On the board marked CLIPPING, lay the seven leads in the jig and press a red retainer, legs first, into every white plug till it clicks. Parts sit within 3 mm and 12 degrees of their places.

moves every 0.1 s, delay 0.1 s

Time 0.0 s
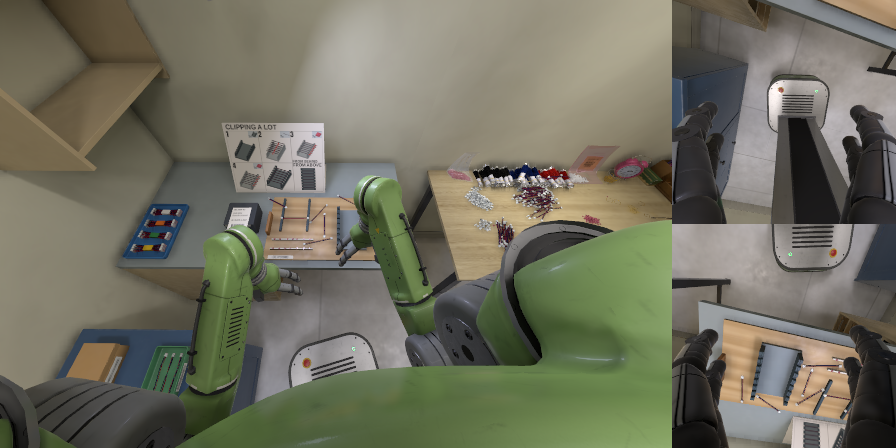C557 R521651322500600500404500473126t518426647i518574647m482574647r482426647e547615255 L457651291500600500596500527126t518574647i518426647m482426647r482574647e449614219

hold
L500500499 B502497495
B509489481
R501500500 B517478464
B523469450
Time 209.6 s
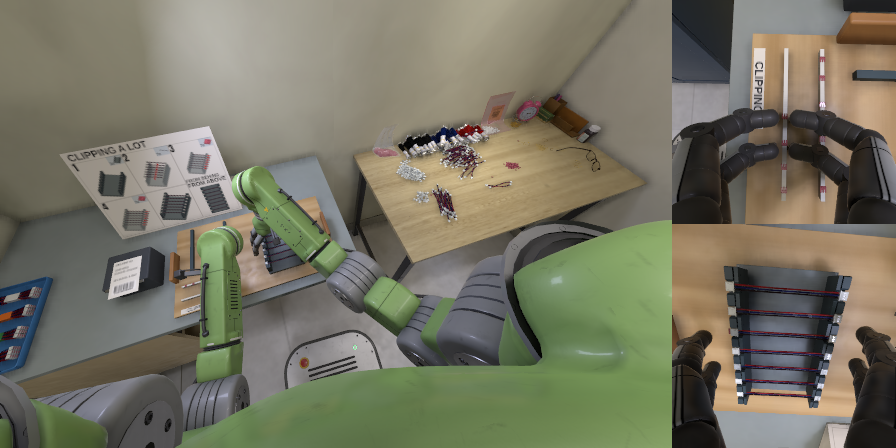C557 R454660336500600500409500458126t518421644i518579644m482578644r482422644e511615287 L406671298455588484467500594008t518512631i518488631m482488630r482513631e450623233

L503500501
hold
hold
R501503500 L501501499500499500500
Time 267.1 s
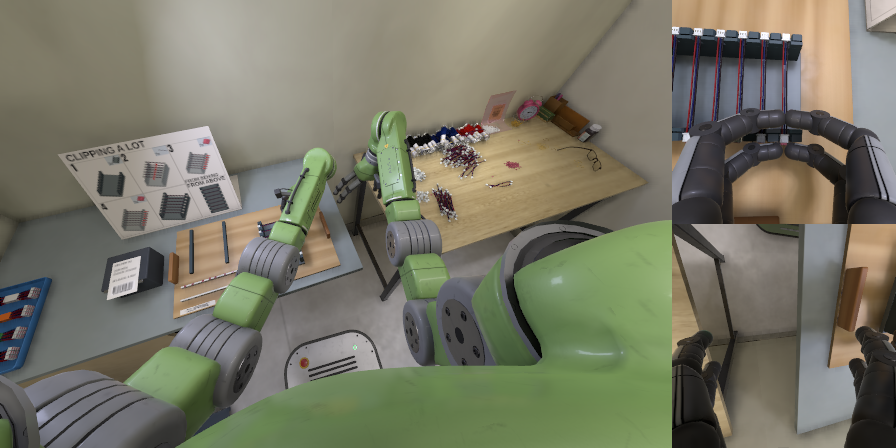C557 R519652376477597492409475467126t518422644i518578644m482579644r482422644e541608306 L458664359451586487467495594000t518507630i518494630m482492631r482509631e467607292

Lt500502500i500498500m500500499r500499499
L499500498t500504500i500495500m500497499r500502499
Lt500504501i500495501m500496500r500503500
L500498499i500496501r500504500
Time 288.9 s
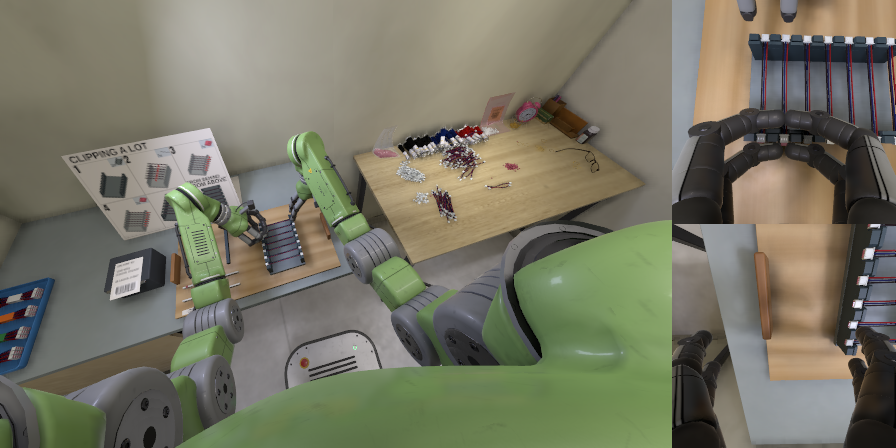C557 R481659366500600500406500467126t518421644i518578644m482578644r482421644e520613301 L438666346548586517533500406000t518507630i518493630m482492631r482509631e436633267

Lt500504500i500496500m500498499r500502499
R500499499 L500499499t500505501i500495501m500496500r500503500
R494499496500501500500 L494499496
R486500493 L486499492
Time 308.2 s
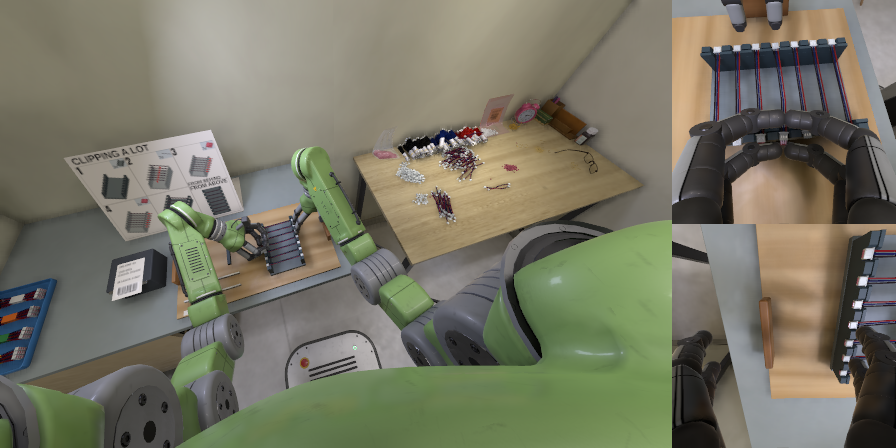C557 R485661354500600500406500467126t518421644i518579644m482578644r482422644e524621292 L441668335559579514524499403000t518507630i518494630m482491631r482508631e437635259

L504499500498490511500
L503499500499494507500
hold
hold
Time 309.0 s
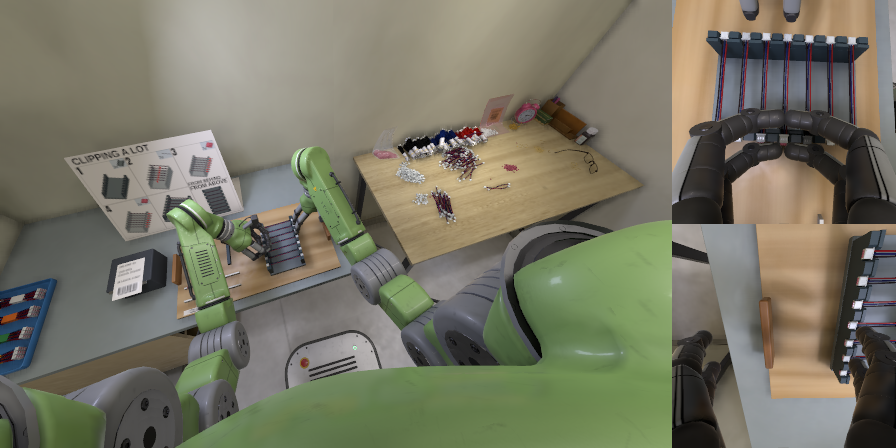C557 R485661355500600500406500467126t518421644i518579644m482578644r482422644e524621292 L442668335547586518535500406000t518507630i518494630m482491631r482508631e441637256

hold
hold
hold
L501500499
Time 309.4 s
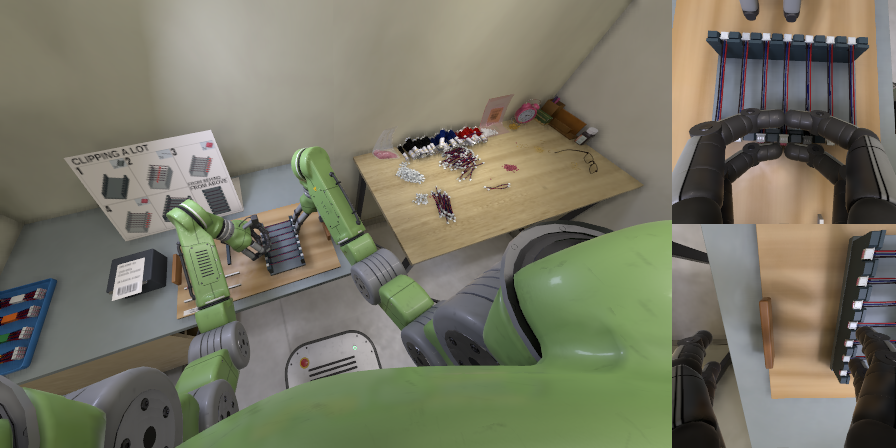C557 R485661355500600500406500466126t518421644i518579644m482578644r482422644e524621292 L442668335547586518535500406000t518507630i518494630m482491631r482508631e441637256

Lt500501500i500500499m500502499r500498499
Lt500503500i500497500m500499499r500501499
R499500499 L499499498t500505501i500494501m500497500r500504500
R494500497500501500500 L493499496
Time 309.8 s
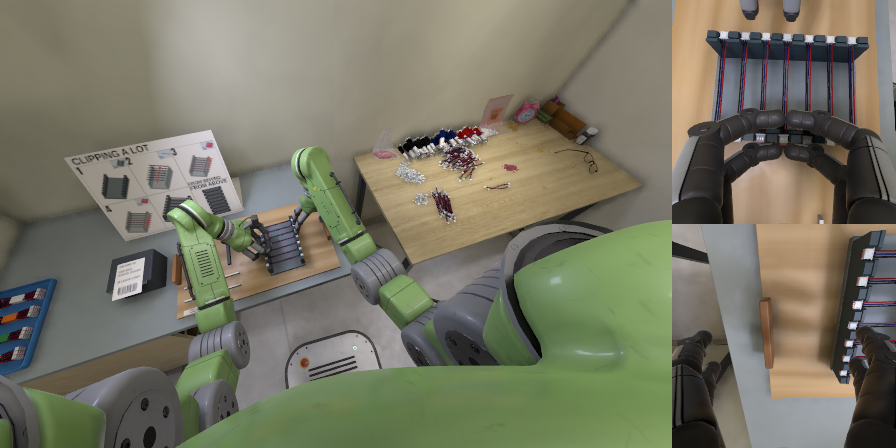C557 R485661355500600500406500467126t518421644i518579644m482578644r482422644e524621292 L442668335547586518535500406001t518509630i518492630m482491630r482509630e441637256

R486499494500502500500 L485499493m500497500
R476499489500503500500 L474499486
R467499486500504500500 L465501479
R459499483500504500500 L459503473
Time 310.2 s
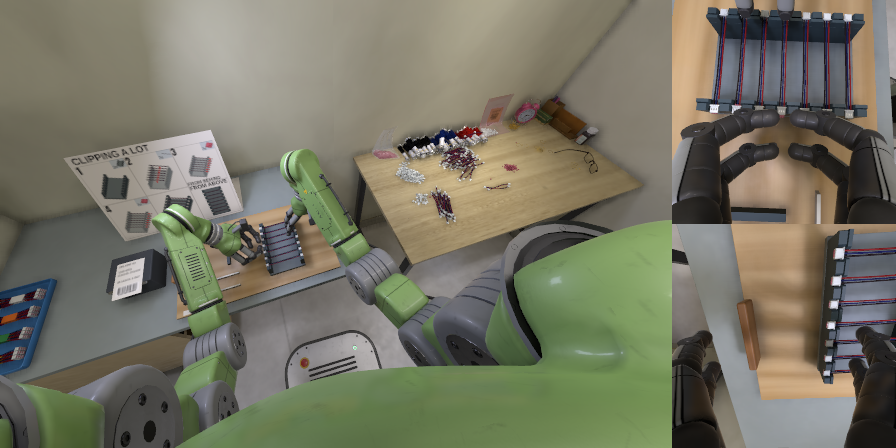C557 R476661351501600500405501470126t518421644i518579644m482578644r482422644e521621292 L433668331547586518535501406008t518512631i518488631m482488630r482512631e439636254

R455499482500503501500 L457505469
R455501482500503501500 L456506467499500501500
R460503483 L457506468499501502500
R474510489501501501500 L461506470
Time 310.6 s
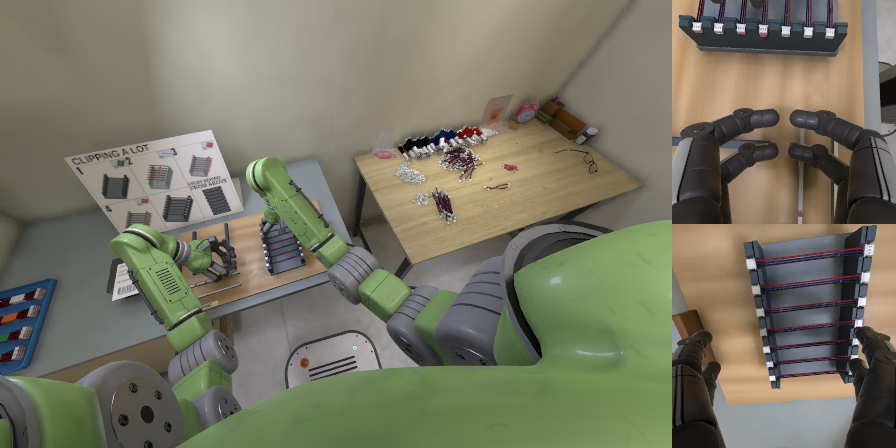C557 R458661344501600500403501475126t518421644i518579644m482578644r482422644e512621293 L415670318547586518535501406008t518512631i518488631m482487630r482512631e436634250

R489517495 L466507473498501502500
R499515498 L474507480
R502508499 L484507487499501502500
R502504500 L492504493
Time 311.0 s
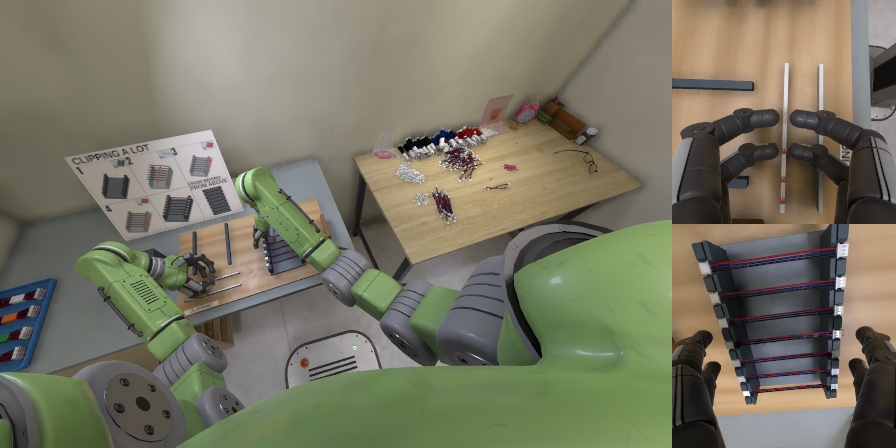C557 R453667342501600500403501475126t518421644i518579644m482578644r482422644e508623292 L401674307546587517534500406008t518512631i518488631m482487630r482512631e432630248

hold
hold
hold
Rt500505502i500498501m500498501r500501501e500501501 L501500500e500490501
Rt500511503i500492503m500493503r500507503 L501502500
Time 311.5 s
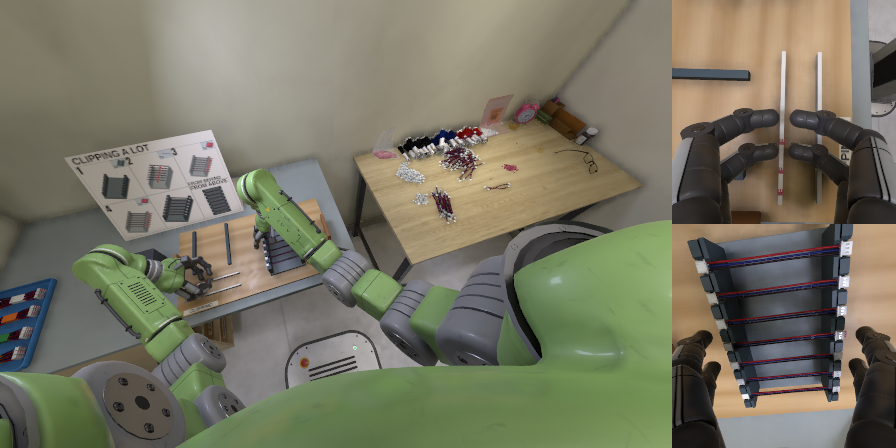C557 R453668342500600500403500475126t518421644i518579644m482578644r482422644e509623292 L400675306545588516534500406008t518512631i518488631m482487630r482512631e431630248

Rt500513502i500489503m500489503r500511503 L501503500
Rt500508501i500490502m500490502r500511502 L500503500
R501499499r500506500
Rt500489498i500501500m500501500r500504500
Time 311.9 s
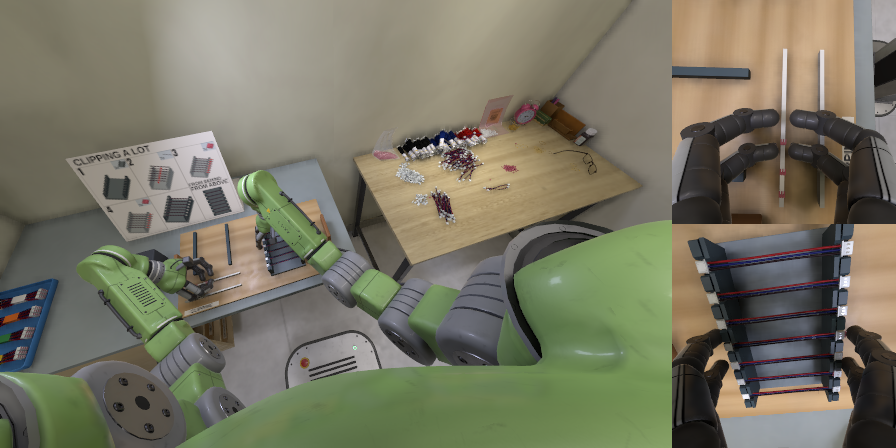C557 R453669342500600500403500475120t518433647i518569647m482569647r482432647e508625292 L399677307545588516533500406008t518512631i518488631m482487630r482512631e431629248

Ri500501500m500501500r500505500
Rt500508503i500484503m500484503r500515503
Rt500525505i500467503m500467503r500530503
Rt500533504i500455501m500455501r500543501
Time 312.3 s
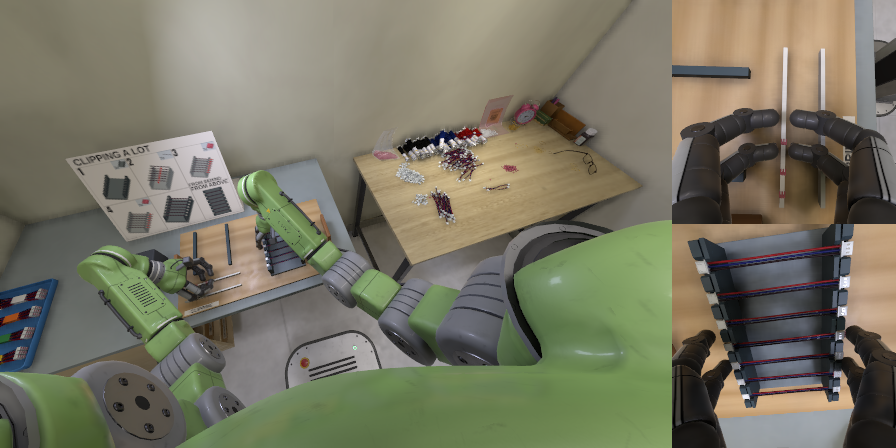C557 R453669342500600500403500475125t518426646i518568647m482568647r482435646e509625292 L399677307545588516534500406008t518512631i518488631m482487630r482512631e431629248

Rt500527503
Rm500457501r500543501
hold
hold
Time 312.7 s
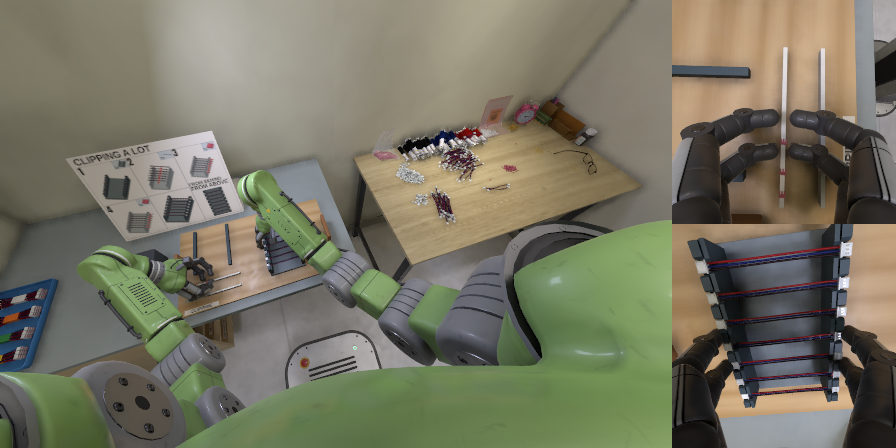C557 R453669342500600500403500475114t518434648i518564647m482566647r482436647e509625292 L400677307545588516534500406008t518512631i518488631m482487630r482512631e431629248

Rt500519503i500469503m500467503r500532503 Lt500496500i500503500m500502501r500497500
Rt500506501i500490502m500489502r500511502 Lt500494500i500505500m500505501r500495500
Rt500499500i500501500m500501500r500499500 Li500505500m500505500r500495500
Rt500499500i500501500m500501500r500499500 L501498500t500495500i500505500m500506500r500495500
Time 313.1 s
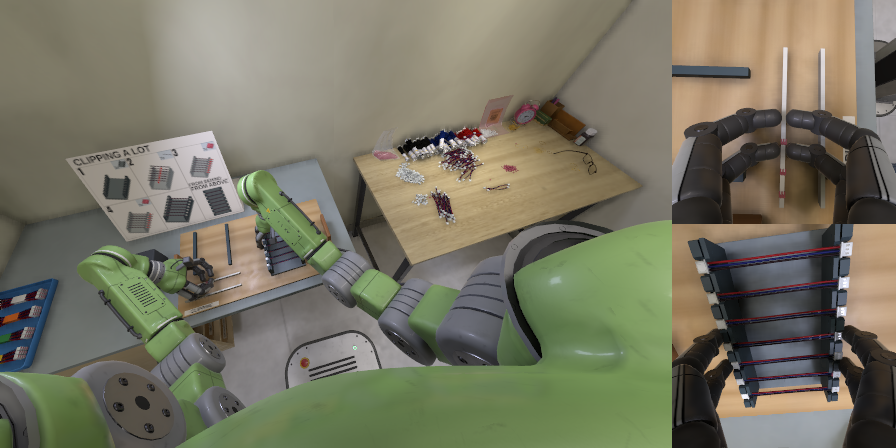C557 R453669342500600500403500475116t518433648i518565647m482566647r482435647e509625292 L400677307545588516534500406001t518508631i518491631m482490631r482509631e431629248

Rt500499500i500501500m500501500r500499500 L502491500t500500499i500502499m500502499r500498499
Rt500498500i500501500m500501500r500498500 L504484501t500499498i500504497m500505497r500495497
Rt500495500i500505501m500505501r500493501 L514479506t500500498i500503497m500504497r500496497
R501498499t500490496i500512497m500512497r500488497 L526479512500501499500
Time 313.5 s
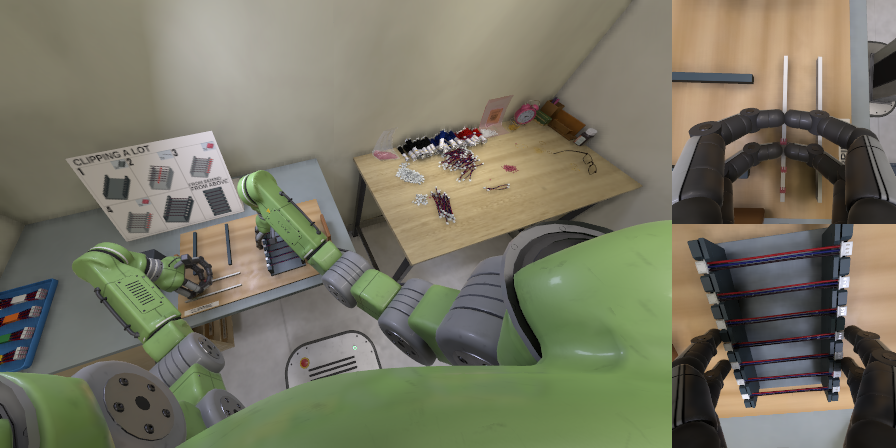C557 R453669342500600500403500475121t518430648i518568647m482569647r482432647e509625292 L401673307545588516534500406000t518507630i518493630m482491632r482508631e431628248

R501491499i500509497m500508497r500491497 L538486518500503497500i500502499
R504483500t500495497 L545495523501505494500
R517482503i500502499 L548499525502508491500
R532485505 L548500525503509489500
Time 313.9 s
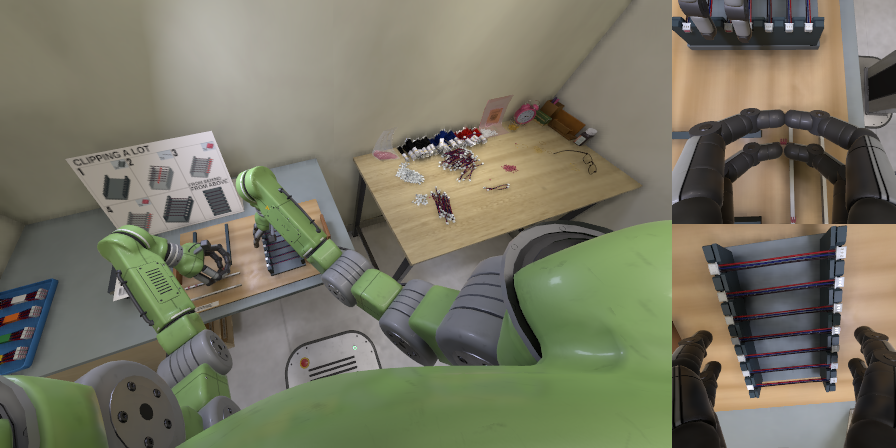C557 R454664342500600501403500475126t518421644i518578644m482578644r482422644e508623292 L417668316551585514528499404000t518507630i518494630m482491632r482508631e435628249

R545491508499499500500 L546500522503508489500
R553497510499497500500 L543499519503506491500
R552500509500496499500 L534500515502503495500
R547501508500495499500 L525500510
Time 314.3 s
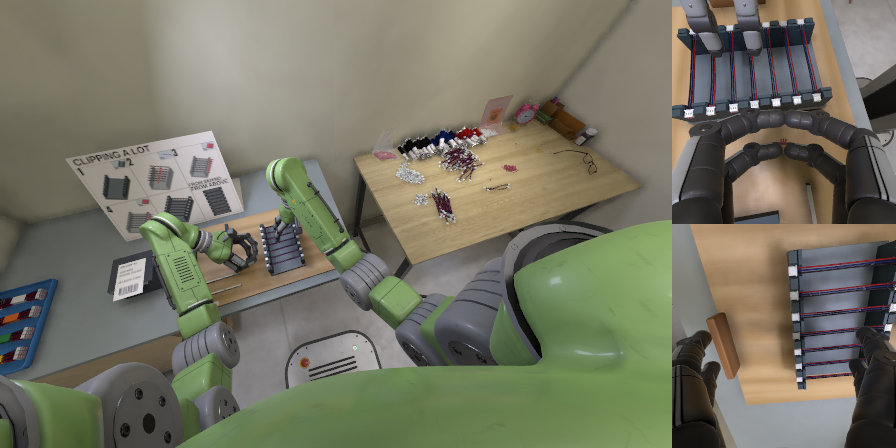C557 R473661346499600500404499473126t518421644i518579644m482578644r482421644e518624290 L436668326563577510517499401000t518507630i518494630m482491632r482508631e437632254

R536501506500495499500 L516500505
R524500504500496499500 L509500502501500500500
R513500502
hold
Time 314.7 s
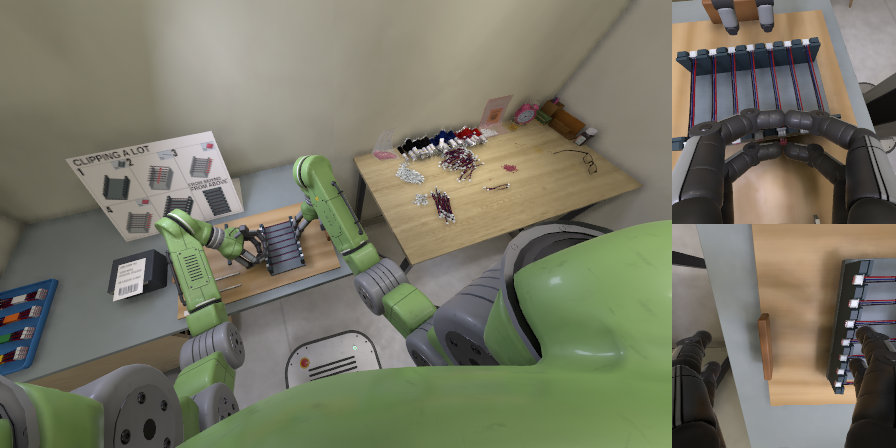C557 R486662349500600500406500467126t518421644i518579644m482578644r482421644e526625288 L442668328563577511517500401000t518507630i518494630m482491632r482508631e438635255

hold
R500499499
hold
hold
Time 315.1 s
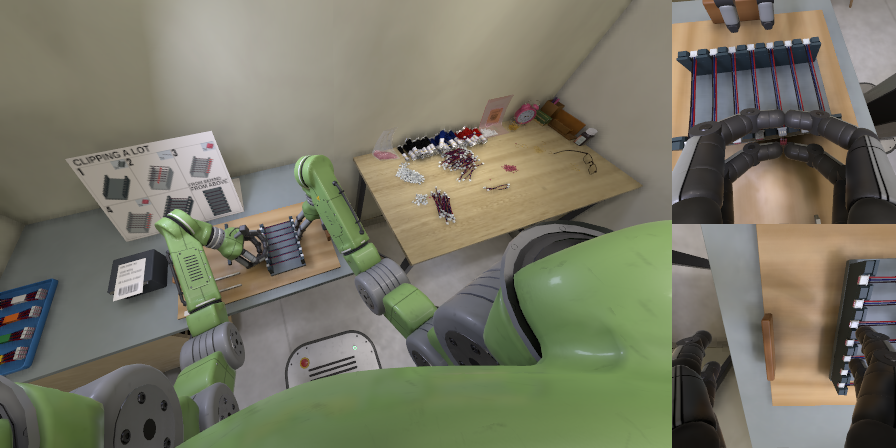C557 R487662349500600500406500467126t518421644i518579644m482578644r482421644e526625288 L442668328563577511517500401000t518507630i518494630m482491632r482508631e438635255

hold
hold
hold
hold
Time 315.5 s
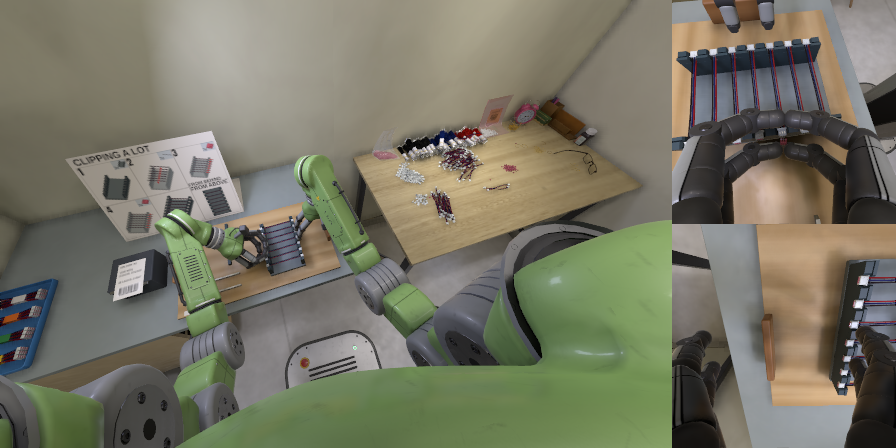C557 R487662349500600500406500467126t518421644i518579644m482578644r482421644e526625288 L442668328563577511517500401000t518507630i518494630m482491632r482508631e438635255

L502500498505500502500
L503500498510499504500
L503499498
L503499499
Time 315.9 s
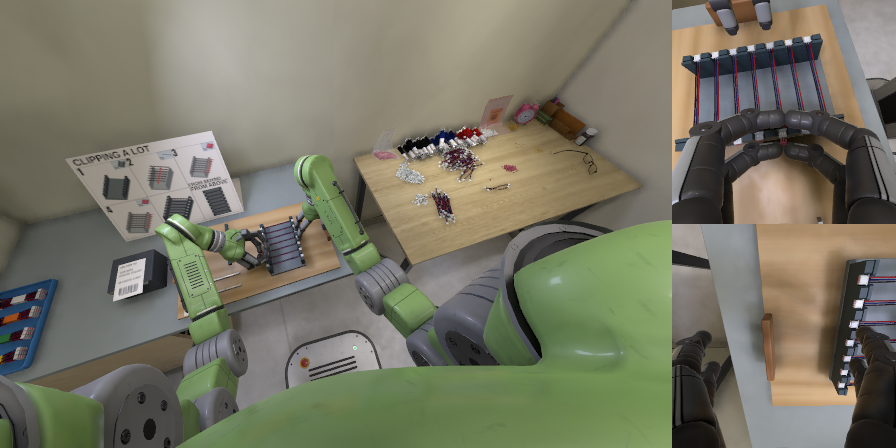C557 R487662349500600500406500467126t518421644i518579644m482578644r482421644e526625288 L443669328560578518518509402000t518507630i518494630m482491632r482508631e440637251

L502500500501500500500
hold
L501500500
L501499500
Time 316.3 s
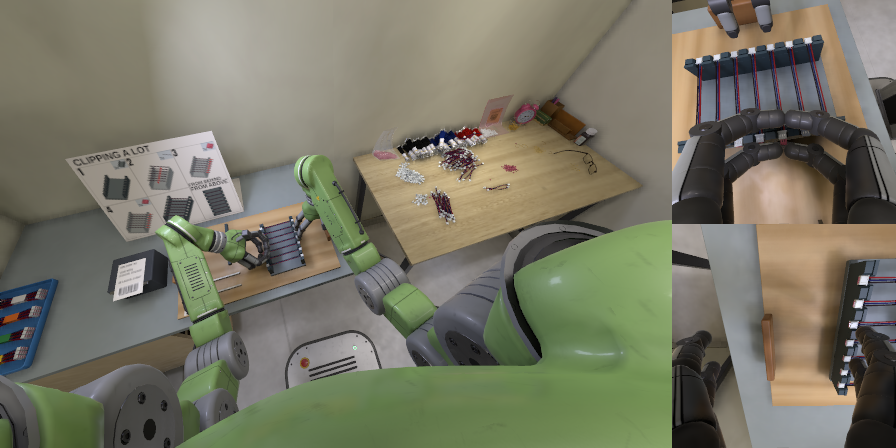C557 R487662349500600500406500467126t518421644i518579644m482578644r482421644e526625288 L443669328560577519518510402000t518507630i518494630m482491631r482508631e441637250

L501499500
L501499500
hold
hold
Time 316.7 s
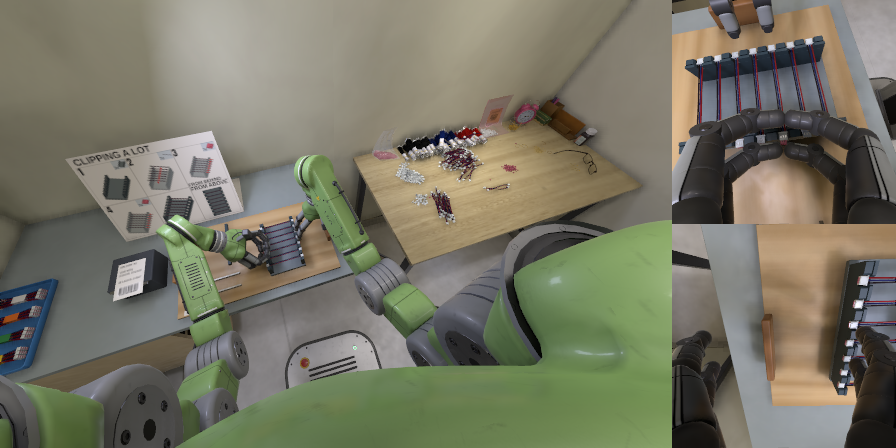C557 R487662349500600500406500467126t518421644i518579644m482578644r482421644e526625288 L443669329560578519518510402000t518507630i518494630m482491631r482508631e441637251

hold
hold
hold
hold
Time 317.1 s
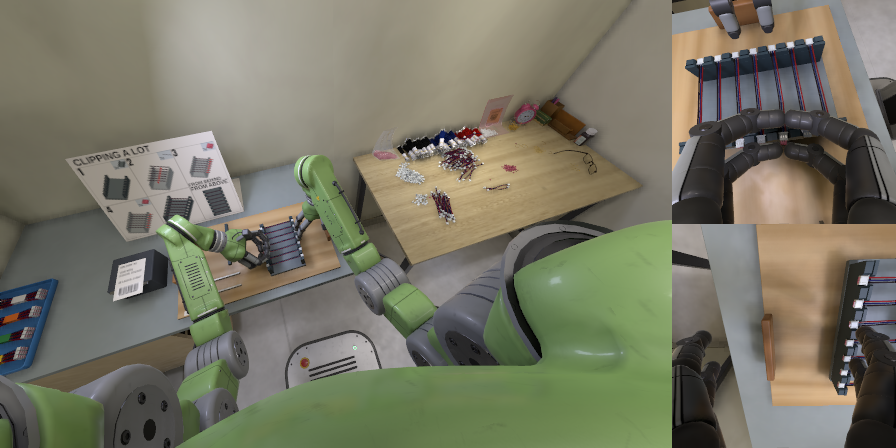C557 R487662349500600500406500467126t518421644i518579644m482578644r482421644e526625288 L443669329560578519518510402000t518507630i518494630m482491631r482508631e441637250

hold
hold
hold
hold
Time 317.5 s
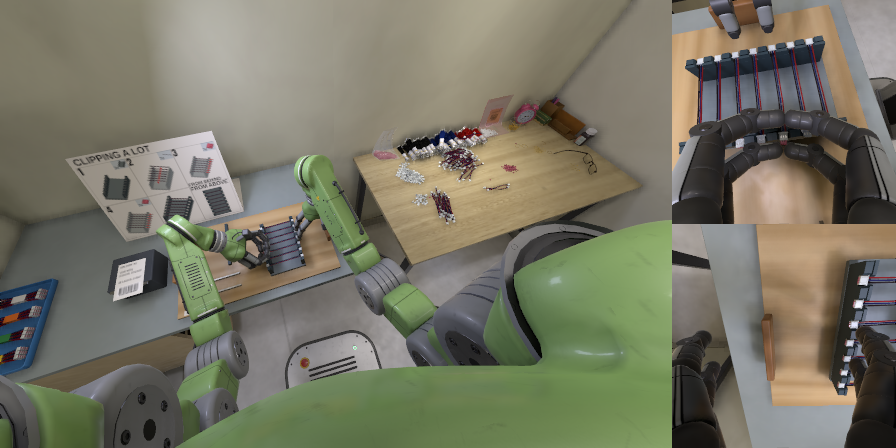C557 R487662349500600500406500467126t518421644i518579644m482578644r482421644e526625288 L443669329560578519518510402000t518507630i518494630m482491631r482508631e441637250

L502500500499494504500
L503500500498489508500
L503499500498488510500
L504499500498489509500
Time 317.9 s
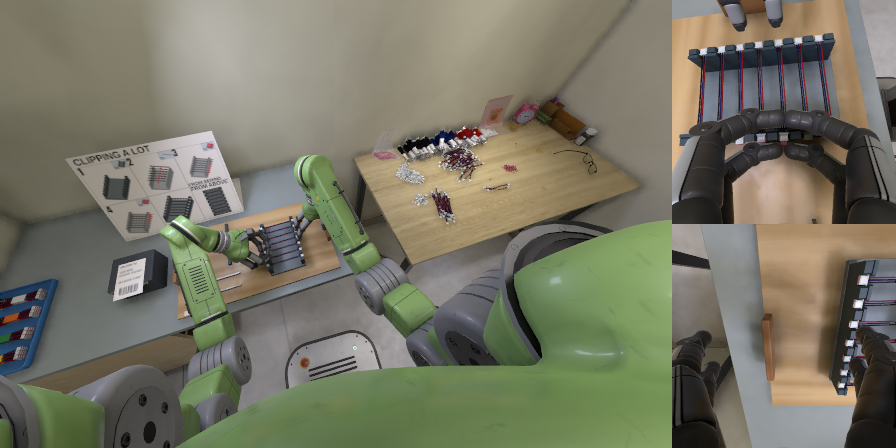C557 R487662349500600500406500467126t518421644i518579644m482578644r482421644e526625288 L444669329552582523527510404000t518507630i518494630m482492631r482509631e443638248

L503499500499493505500
hold
hold
hold
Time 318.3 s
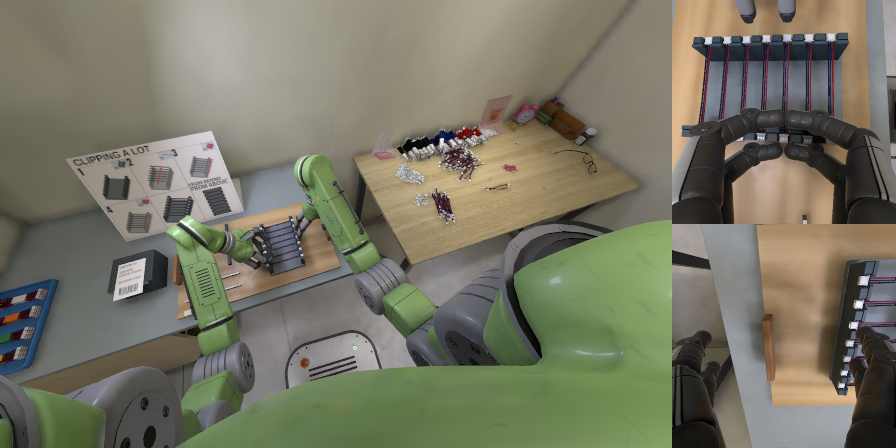C557 R487662349500600500406500467126t518421644i518579644m482578644r482421644e526625288 L444669330545586526535510407000t518507630i518494630m482491631r482508631e445639246

hold
hold
hold
hold
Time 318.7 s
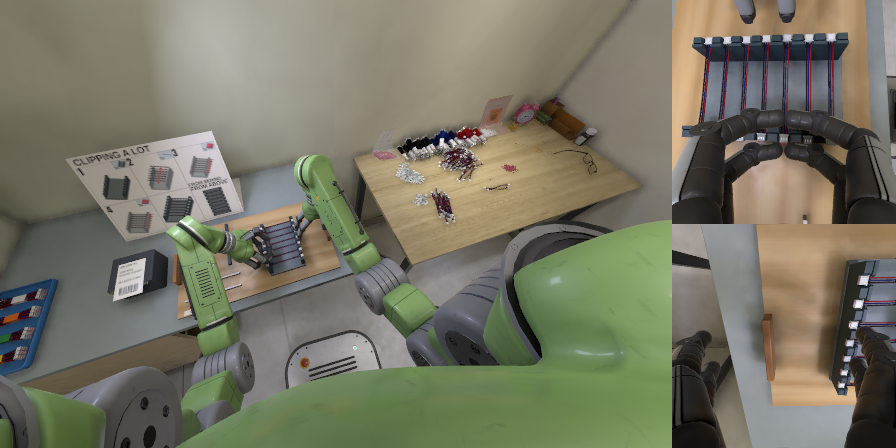C557 R487662349500600500406500467126t518421644i518579644m482578644r482421644e526625288 L444669329545586526534510407000t518507630i518494630m482491631r482508631e445639246

hold
hold
hold
hold
